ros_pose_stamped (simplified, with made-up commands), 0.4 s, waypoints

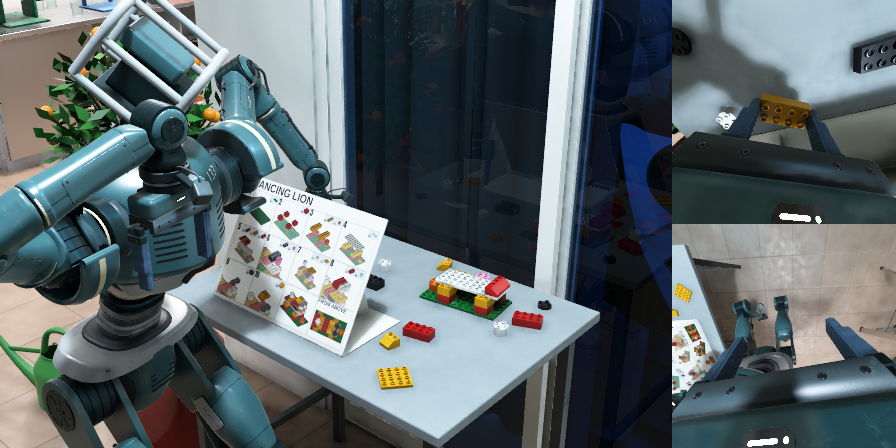R 276 -197 438, 1 0 -100, 1 -100 0, 110. L -28 580 52, 0 0 -100, 79 -62 0, 62. Base. Camera 1089 -981 988, -51 75 -41, 83 55 -3
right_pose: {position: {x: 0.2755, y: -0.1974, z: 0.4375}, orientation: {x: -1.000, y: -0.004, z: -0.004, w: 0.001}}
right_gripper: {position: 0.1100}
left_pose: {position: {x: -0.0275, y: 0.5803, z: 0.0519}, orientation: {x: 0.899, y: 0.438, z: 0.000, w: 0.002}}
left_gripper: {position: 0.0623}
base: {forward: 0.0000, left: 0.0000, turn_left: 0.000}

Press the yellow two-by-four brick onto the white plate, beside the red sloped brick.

right_pose: {position: {x: 0.2792, y: -0.1979, z: 0.4362}, orientation: {x: -1.000, y: -0.004, z: -0.002, w: 0.002}}
left_pose: {position: {x: -0.0253, y: 0.5801, z: 0.0524}, orientation: {x: 0.899, y: 0.438, z: -0.002, w: 0.000}}
left_gripper: {position: 0.0523}
base: {forward: 0.0734, left: -0.0142, turn_left: 0.002}
